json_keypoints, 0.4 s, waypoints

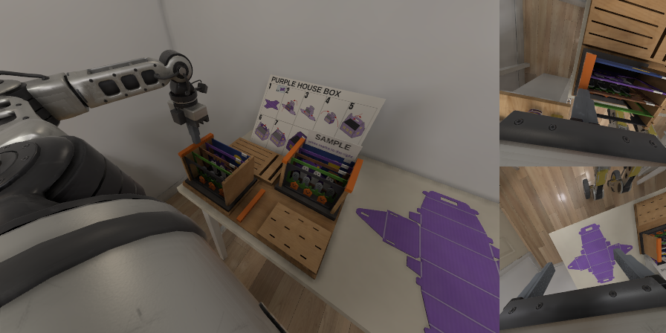R 342 -316 427, 0 0 -100, 0 100 0, 110. L 306 488 164, 0 0 -100, 13 -99 0, 0. Base. Head 43 45. Camera 99 56 484, 52 48 -71, 68 -73 0
{"right": {"points": [341.9, -316.0, 546.6, 341.9, -380.9, 426.6, 341.9, -250.9, 426.7]}, "left": {"points": [306.0, 487.9, 283.9, 307.5, 477.9, 163.9, 305.0, 497.7, 163.9]}, "base": [0.0, 0.0, 0.000], "head": [0.752, 0.784]}

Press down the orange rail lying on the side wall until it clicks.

{"right": {"points": [341.9, -316.0, 546.6, 342.0, -381.0, 426.5, 342.0, -251.0, 426.6]}, "left": {"points": [305.7, 488.1, 269.9, 307.2, 478.3, 149.9, 304.6, 498.4, 149.9]}}
